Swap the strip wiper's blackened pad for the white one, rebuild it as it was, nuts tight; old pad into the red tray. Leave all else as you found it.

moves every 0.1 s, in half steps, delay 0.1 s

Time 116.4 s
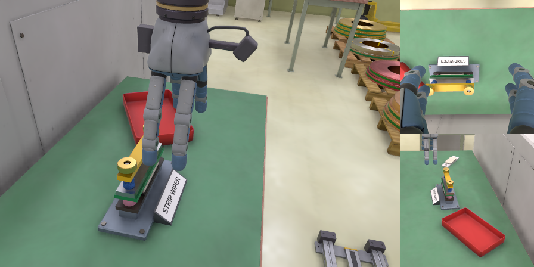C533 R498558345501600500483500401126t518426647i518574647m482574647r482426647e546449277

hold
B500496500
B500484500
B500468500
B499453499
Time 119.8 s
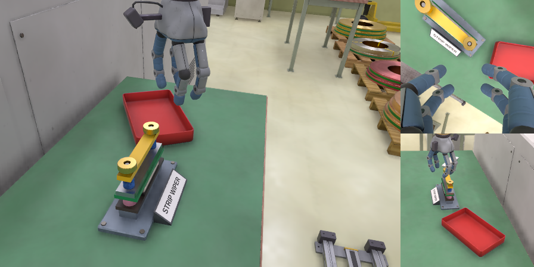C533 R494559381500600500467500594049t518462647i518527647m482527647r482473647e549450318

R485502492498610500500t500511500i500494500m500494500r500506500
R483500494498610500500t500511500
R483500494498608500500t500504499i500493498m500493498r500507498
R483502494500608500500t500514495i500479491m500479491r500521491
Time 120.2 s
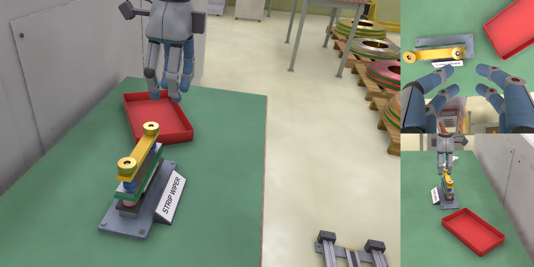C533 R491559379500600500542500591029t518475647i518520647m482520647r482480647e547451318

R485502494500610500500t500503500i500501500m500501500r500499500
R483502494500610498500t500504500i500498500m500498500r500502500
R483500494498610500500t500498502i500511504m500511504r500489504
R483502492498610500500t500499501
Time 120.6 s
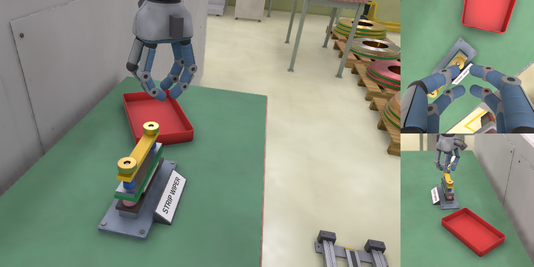C533 R488559378500600500593500536017t518481646i518514645m482514645r482486645e545451318

R485504492498608500500
R483514494500604498500
R485524496500594500500
R491538495500560500500
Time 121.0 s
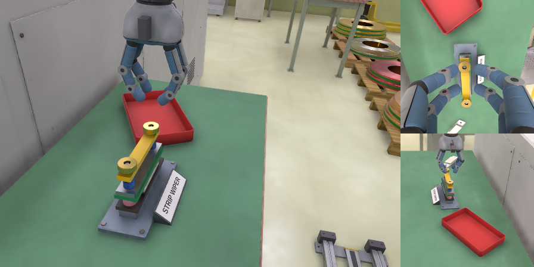C533 R484561377500600500593500464023t518480647i518519646m482519646r482481646e543452319

R498544498500528500500
R500532500
hold
hold
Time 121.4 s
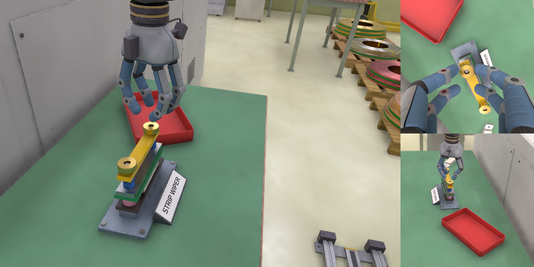C533 R484568376500600500584500446024t518480647i518519646m482519646r482481646e541454320

hold
R498512498
R496524498
R496532498498498500500
R498534498
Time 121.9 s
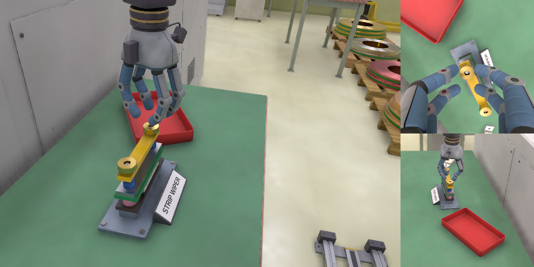C533 R483570376500600500584500446024t518480647i518519646m482519646r482481646e540455321

R500532500
R500526500
R500514500
hold
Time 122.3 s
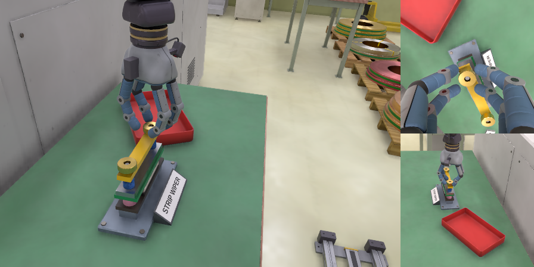C533 R483576376500600499585500447024t518480647i518519646m482519646r482481646e538457324

hold
Rt500502500i500499500m500499500r500501500
Rt500505500i500496500m500496500r500504500
Rt500505500
Rt500505500i500496500m500496500r500504500
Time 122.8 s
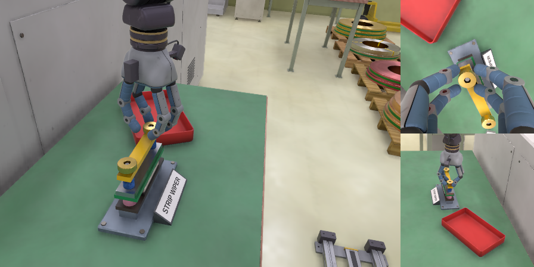C533 R483577376500600499585500447017t518484647i518517646m482517646r482483646e537457324

Rt500505500i500495500m500495500r500505500
Rt500505500
Rt500505500i500495500m500495500r500505500
Rt500500499i500501500m500495500r500505500
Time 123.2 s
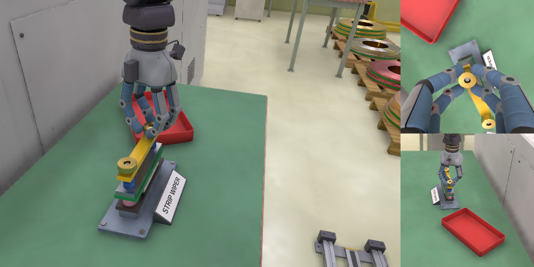C533 R483577376500600500585500447009t518488647i518513647m482512646r482488646e537457324

Rt500499499m500495500r500505500
Ri500501500m500499500r500505500
Rm500501500r500505500
Rt500503499i500495498m500495498r500504498
Rt500508497i500488495m500487494r500510494
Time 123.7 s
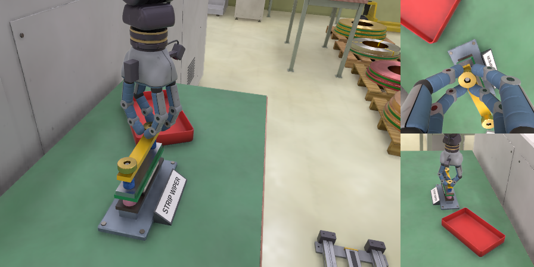C533 R483577376500600500585500447011t519487646i518514647m482510647r482492647e537457324

Rt500513495i500481492m500480491r500517491
Rt500509496i500487494m500487494r500511494
R500498500502492500500i500488495m500488495r500512495
R500498500502478500500
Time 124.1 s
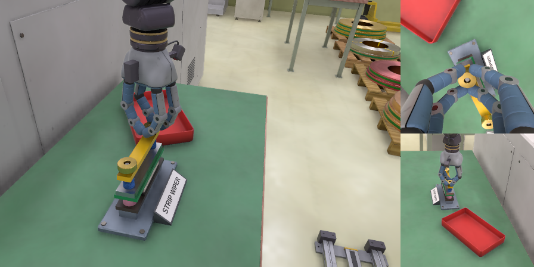C533 R483577376500600500586500448004t519490645i518511645m482506645r482494645e537457324

R500498502500458502500i500488495
R500498502500438502500r500512494
R500498502500416500500
R500498500502398500500t499508497i500486494m500486493r500514493
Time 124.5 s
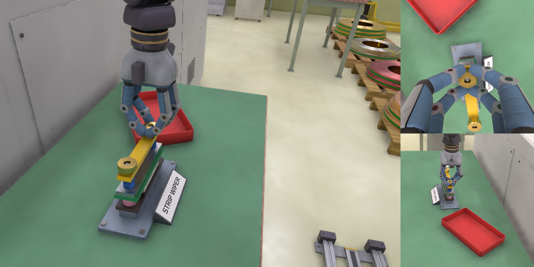C533 R483577376500600500599500487004t519491645i518511645m482506646r482494646e537457324

R500498500502388500500t499510496i500484493m500484492r500516492
R500498502502386502500t499511495i500482492m500482491r500518491
R498500502502386500500
R498498502502388500500
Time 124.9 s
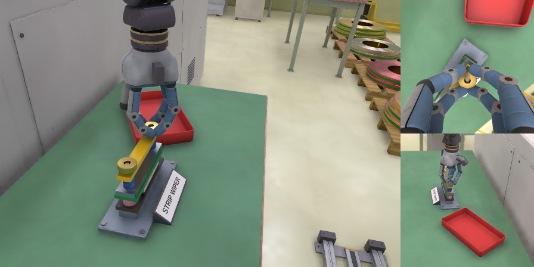C533 R483577376500600500580500561002t519491645i518509645m482506645r482494646e537457324

R498498500500388500500
R498498500500386502500
R498498500500386502500
R498498500502386502500
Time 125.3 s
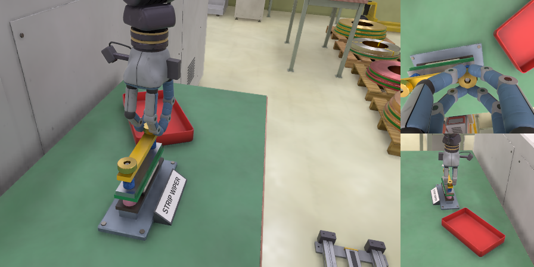C533 R484577376500600500513500599002t519491645i518510645m482506645r482494646e538457324

R498498500502386500500
R498498500502386500500
R496498500500388500500
R498498498500388502500
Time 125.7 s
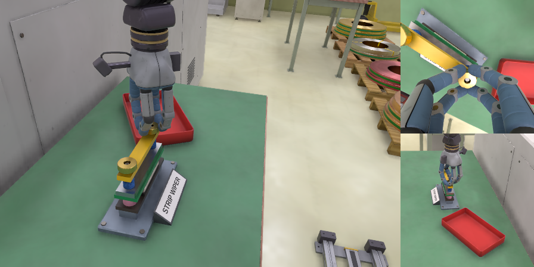C533 R484577376500600500438500579002t519491645i518509645m482506645r482494646e537457324

R498498498500386502500
R498498498500386500500
R498498498500386500500
R498498498500388500500
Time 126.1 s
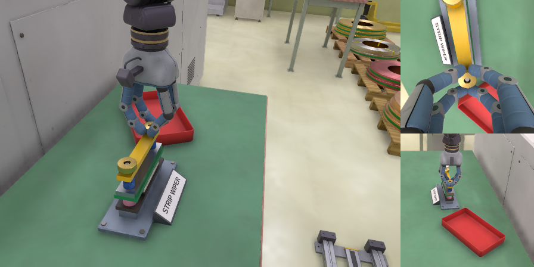C533 R483577376500600500401500511002t519491645i518509645m482506645r482494646e537457324

R500498498500388500500
R500498498500386500500
R500498498500386502500
R500498498500386502500
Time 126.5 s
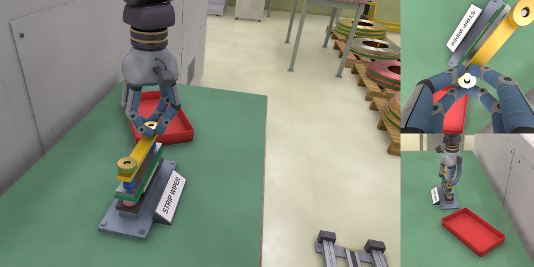C533 R483577376500600500422500437002t519491645i518509645m482506645r482494646e537457324

R500498498502386500500
R500498498502386500500
R500498498502388500500
R500498498500388500500
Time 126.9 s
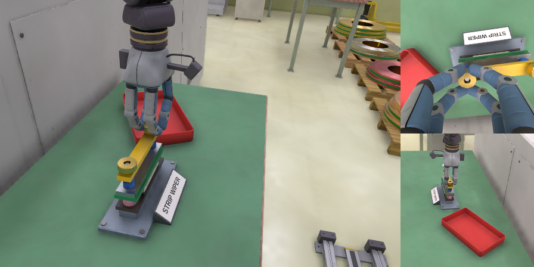C533 R483577376500600500481500402002t519491645i518509645m482506645r482494646e537457324

R500498498500386500500
R500498500500394500500
R500498500502430500500
hold
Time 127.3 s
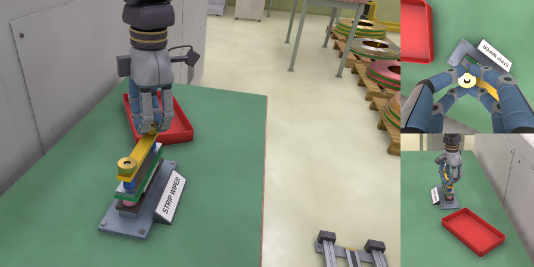C533 R483577376500600500555500417002t519491645i518509645m482505645r482494646e537457324

Rt499507497i500489495m500488494r500513494
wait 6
Rt500506497i500490496m500490495r500511495
R500498498500504500500t500500499i500497498m500499498r500502498
R500498498500510500500t499493500i500506500m500509500r500492500
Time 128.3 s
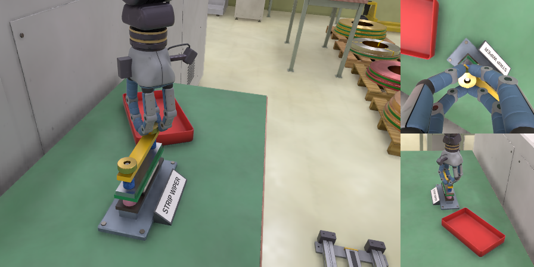C533 R483577376500600500557500418003t519491646i518510646m482506646r482494646e537457323

R500498500500520500500t499492501i500508501m500512501r500488501
R500498500498538500500t499492501i500509501m500513501r500487501
R500500500498556500500i500507501m500508501
R500500500500582500500t500498500i500503500m500503500r500497500
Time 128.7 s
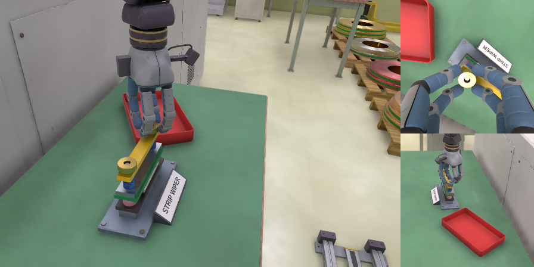C533 R483576376500600500544500410017t518483646i518516646m482516646r482484646e538457323

R500500500500602500500t500501500i500500501
R500500500500612500500t500501500i500499500m500499500r500501500
R500502500498614500500r500501500
R500500500498614500500
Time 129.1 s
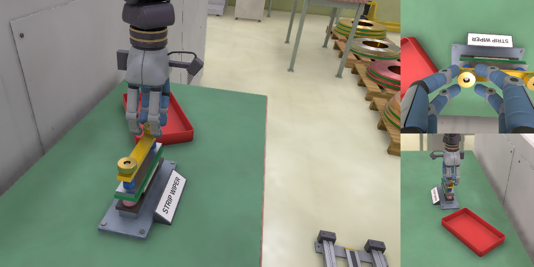C533 R483576376500600500471500404021t518482646i518519647m482519646r482481647e538456323

R500500500498614500500
R500500500498614500500
R500500500498614498500
R500500500498614498500
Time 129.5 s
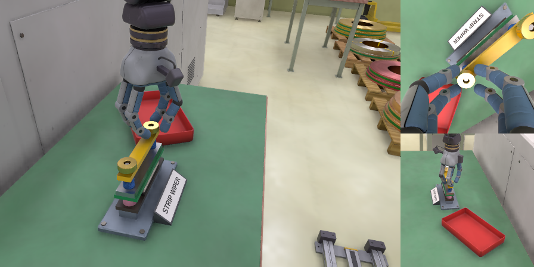C533 R483576376499600500416499446021t518482646i518519647m482519646r482481647e538456323

R500500500500614500500
R500500500500614500500
R500500500500614500500
R500502500498614500500
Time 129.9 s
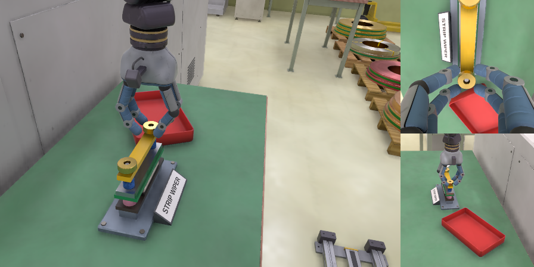C533 R483576376500600500405500532021t518482646i518519647m482518646r482481647e538457323

R500500500498614500500
R500500500498614500500
R500500500500614500500
R500500500500614500500
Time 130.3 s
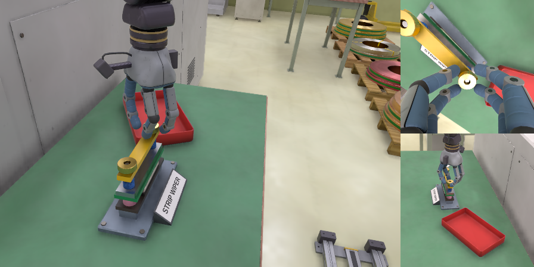C533 R483577376500600500457500590021t518482646i518519647m482518646r482481647e538456323

R500500500498614500500
R500500500498614500500
R502500500498614498500
R500500500498614498500
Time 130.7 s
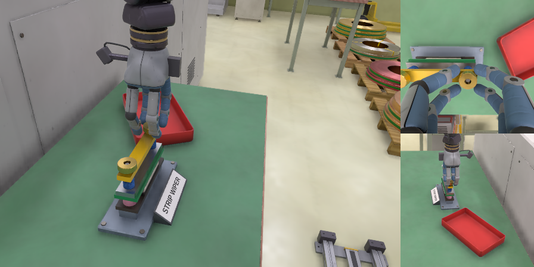C533 R483577376500600500535500594021t518482646i518519647m482518646r482481647e538457323

R500500500500614500500
R500500500500614500500
R500500500500614500500
R500500500498614500500
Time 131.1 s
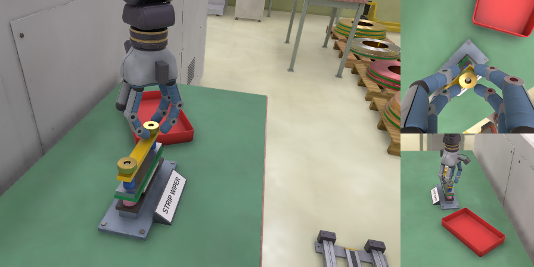C533 R483576376500600500587500550021t518482646i518519647m482518646r482481647e538456323

R500500500498614500500
R500500500498614500500
R500502500500608498500
R500500500500570498500
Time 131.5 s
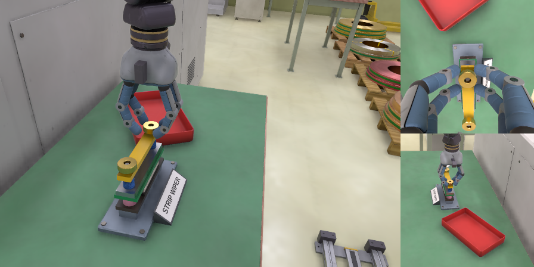C533 R483577376499600500596501472021t518482646i518519647m482518646r482481647e538457323

R500500500500530500500
hold
hold
R500500500500488500500t500501500i500498500m500499500r500502500
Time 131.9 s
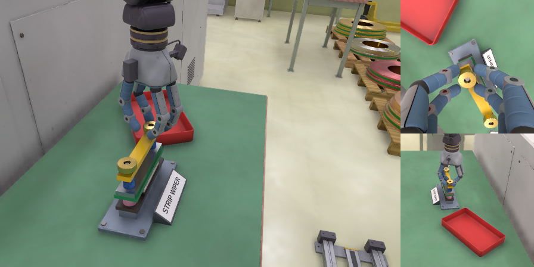C533 R483577376500600500582501443021t518482646i518519647m482518646r482481647e538456323

R500500500500476500500t500505500i500495500m500496500r500505500
R500500500500458500500
R500500500500440500500t500505500i500495500m500496500r500505500
R500500500500416500500t500505500i500495500m500496500r500505500
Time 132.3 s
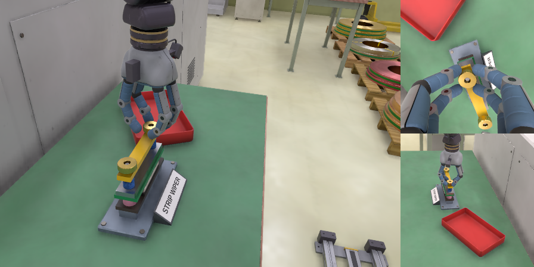C533 R483577376500600500593500462013t518486646i518515647m482515646r482485647e538457323

R500500500502398500500t500499500i500495500m500496500r500505500
R500500500502388500500i500499500m500496500r500505500
R500500498502386500500m500496500r500505500
R500500500500386500500t500499500i500501499m500496500r500501500
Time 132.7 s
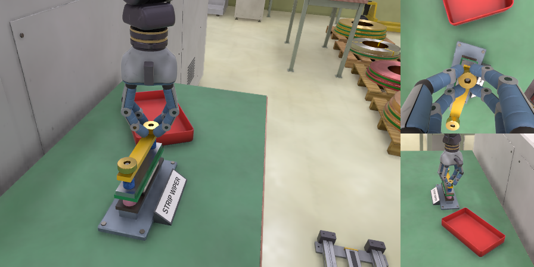C533 R483577376500600500595500532011t518486647i518513647m482511646r482490647e537457323

R498500500500386500500m500495500
R498500500500386502500i500499499m500495500
R498500500500386502500m500497500r500502499
R498500502502386502500t500504499i500493498m500495498r500507498
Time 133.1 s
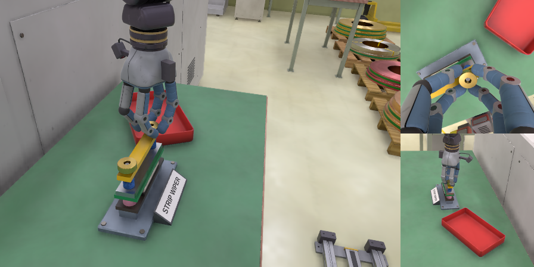C533 R483577376500600500552500585013t518486647i518515647m482508647r482490647e537457323

R496500502502386500500t500506498i500489496m500493496r500510496
R496498500502386502500
R496500500500386500500t500505498m500493497r500509496
R496498498500386502500
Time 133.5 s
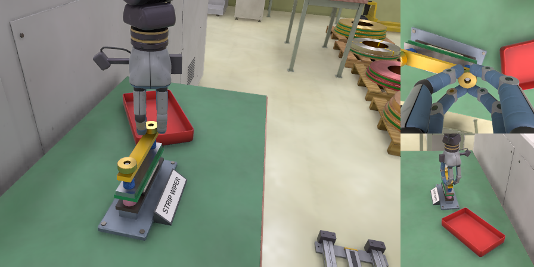C533 R484577376500600500476500597007t518488646i518511646m482506646r482493646e538457323

R496498498500386500500
R496498498500386502500
R496498496502386500500
R498498496502386502500
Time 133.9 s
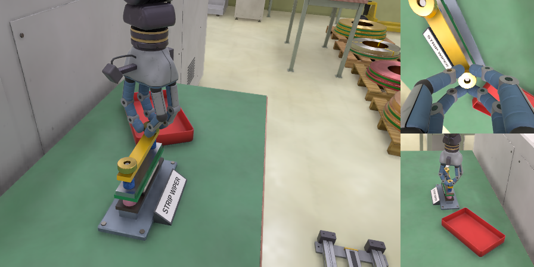C533 R483577376500600500409500542006t519489646i518511646m482506646r482493646e538457324

R498498496500384500500
R500498496500386500500
R500498496500386500500
R500498496500386500500
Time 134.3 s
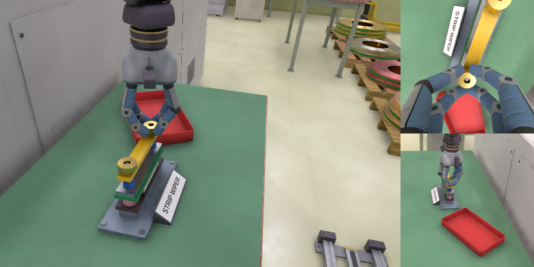C533 R483577376500600500404500473006t519489646i518510646m482506646r482493646e538457324

R500498496500386500500
R500498496500386500500
R500498498500386500500
R500498498502386500500
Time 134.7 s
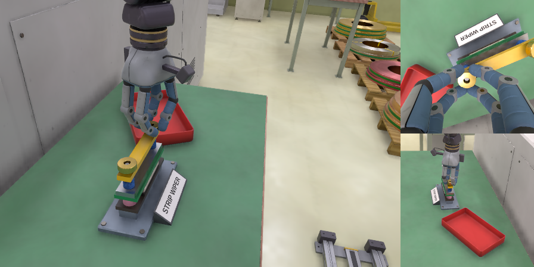C533 R483577376500600500452500412006t519489646i518510646m482506646r482493646e537457324

R502498498502386502500
R500498498500386502500
R500498500500394500500
R500498500502430500500
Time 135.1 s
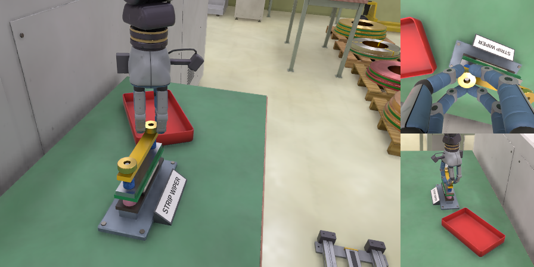C533 R483577376500600500538500408006t519489646i518510646m482506646r482493646e538457323

R500498500502470500500
R500498500500494500500t500502500i500495499m500496498r500506498
hold
hold
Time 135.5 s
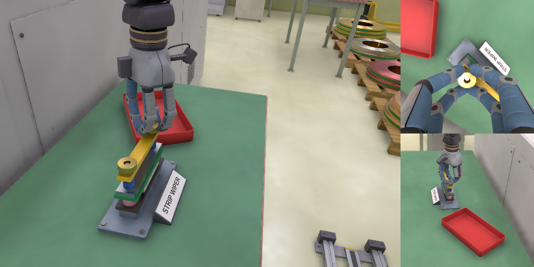C533 R483576376500600500558500418006t519489646i518511646m482506646r482493646e538456323

R500500500500502500500i500495498
R500500500500506500500t499500499i500498498m500500498r500502498
R500500500500512500500t499496500i500503500m500507500r500495500
R500500500500518500500t500494500i500507500m500511500r500490500
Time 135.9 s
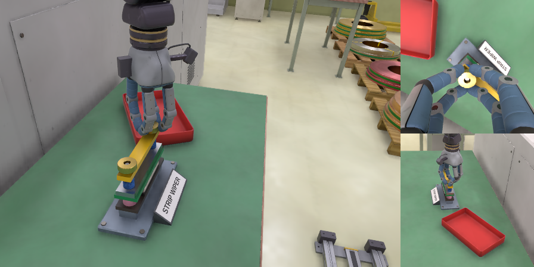C533 R483576376500600500554500416008t518487646i518511646m482508646r482492646e538457323

R500498500500536500500t500494501i500507501m500511501r500489501
R500500500500556500500i500507501m500509501r500491501
R500500500498582500500i500503500m500504500r500496500
R500500500498602500500i500501500m500501500
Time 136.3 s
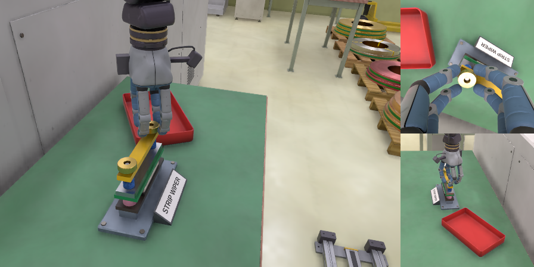C533 R483576376500600500520500402021t519482647i518519647m482519647r482482647e538456323

R500500500498612500500
R500500500500614500500
R500500500500614498500
R500500500498614498500
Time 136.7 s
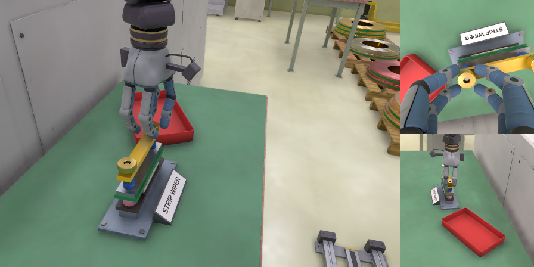C533 R483576376500600500444500417021t519482647i518519647m482519646r482482647e538456323

R500502500498614500500
R500500500500614500500
R500500500500614500500
R500500500498614500500
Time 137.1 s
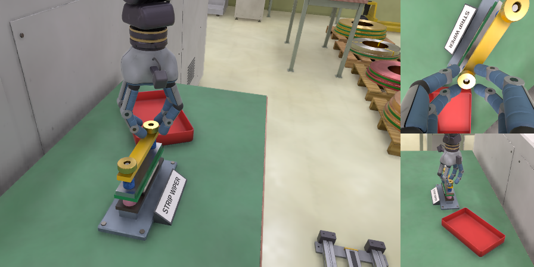C533 R483576376500600500402500482021t519482647i518519647m482519646r482482647e537457323

R500500500498614500500
R500500500498614500500
R500500500500614500500
R500500500500614500500
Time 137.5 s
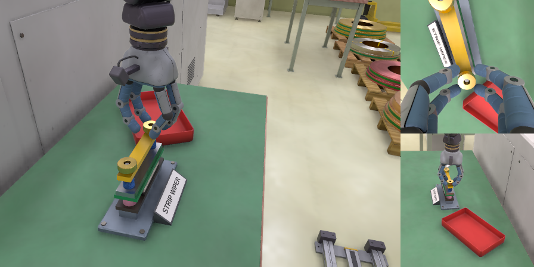C533 R483576376500600500419500558021t519482647i518519647m482519646r482482647e538457323

R500500500500614500500
R500500500498614500500
R500500500498614500500
R500500500498614500500
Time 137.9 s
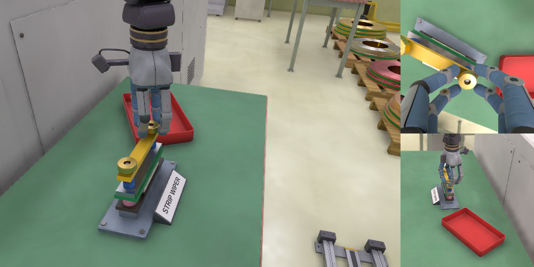C533 R483576376500600500485500599021t519482647i518519647m482519646r482482647e538457323

R500500500500614498500
R500500500500616498500
R500500500498616500500
R500500500498614500500
